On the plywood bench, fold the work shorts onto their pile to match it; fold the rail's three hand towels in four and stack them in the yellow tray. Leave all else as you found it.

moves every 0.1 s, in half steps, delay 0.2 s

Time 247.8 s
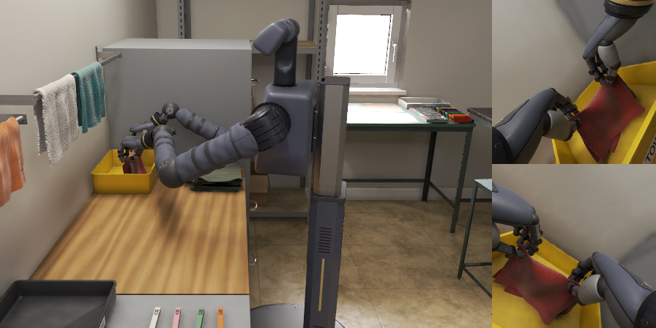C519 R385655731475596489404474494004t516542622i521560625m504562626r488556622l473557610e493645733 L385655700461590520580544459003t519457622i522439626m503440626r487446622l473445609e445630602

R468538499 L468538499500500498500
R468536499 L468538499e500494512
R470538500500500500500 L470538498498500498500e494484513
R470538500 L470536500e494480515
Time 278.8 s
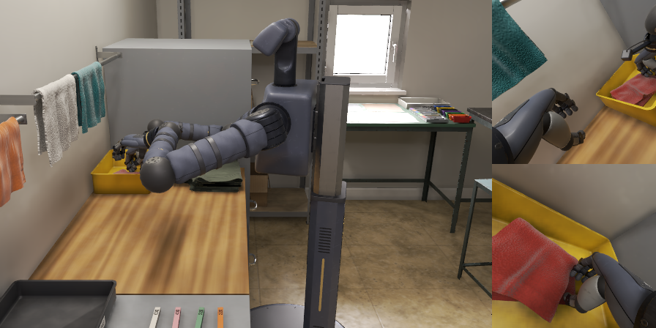C519 R387675729500600500409500541033t515523624i521571625m504571625r487572622l473573610e487637736 L400635646457589519581546464040t515481624i521426625m504426625r487426622l473423610e443611547

Ri500501501
R500502500
R500504500t500501500i500498500m500498500r500498500l500498500
Rt501508499i500496499r500494500l500494500
R500504500t501516497i500493498m500496499
R500504500t502518496i500492498m500496499r500495500
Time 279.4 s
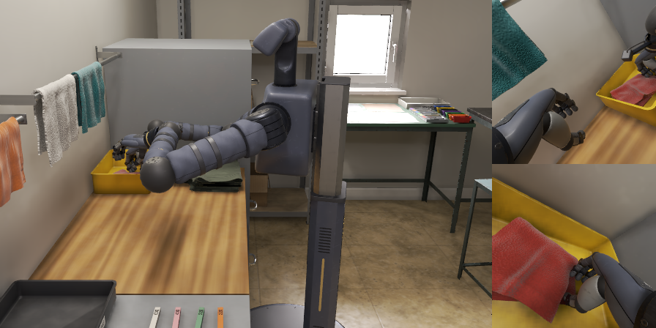C519 R387676729500600500409500541032t515523624i521570626m504570625r487571622l473572610e488637736 L400635646457589519581547464040t515481624i521426625m504426625r487426622l473423610e443611547

Rt501509497i500495499r500497500l500497500
R500504500t500501500r500497500
R500504500t500496502i500500501l500497500
R500504500t500495502i500501501m500500501r500498500
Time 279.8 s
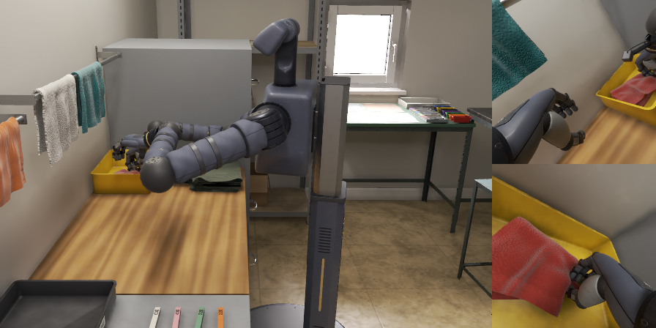C519 R387676729500600500409500541012t516538621i521564624m504566624r487565622l473567610e488637736 L400635646457589519581546464040t515481624i521426625m504426625r487426622l473423610e443611547

hold
R500506500t500497501r500498500l500498500
Rm500499500
hold
Rt500499500
R500506500t500498500m500501500r500501500l500501500
